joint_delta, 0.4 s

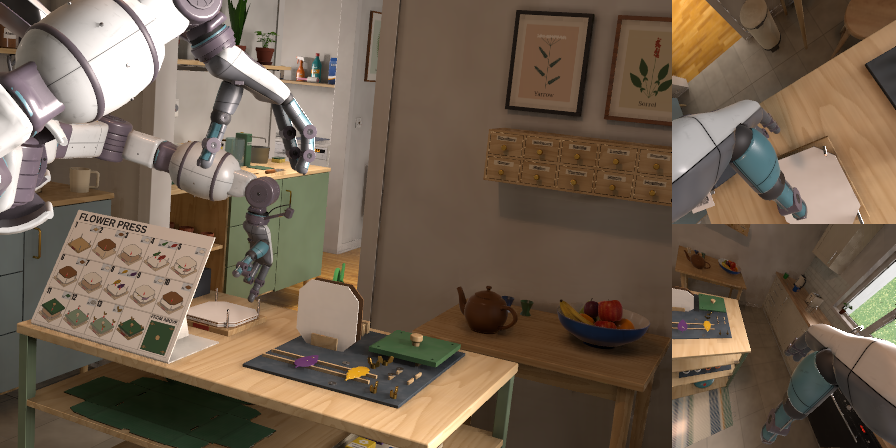R joints 96 105 -40 124 -79 88 -157, 393 -514 532, 1 -1 -100, 100 0 1, 119, tips 21 -14 152, 30 130 154, 6 130 155. L joints 99 63 -99 92 89 -83 76, 628 411 82, -50 -43 -75, -46 -61 65, 86, tips 21 14 151, 22 -129 152, 9 -55 93. Torso joints 532. Base. Camera 69 -1783 687, 34 92 -18, 94 -33 8

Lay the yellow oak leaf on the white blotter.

R500501500500501500500500t500500500i500500500m500500500 L515503495511497494492499t500497501i500505501m500500500 B500500500
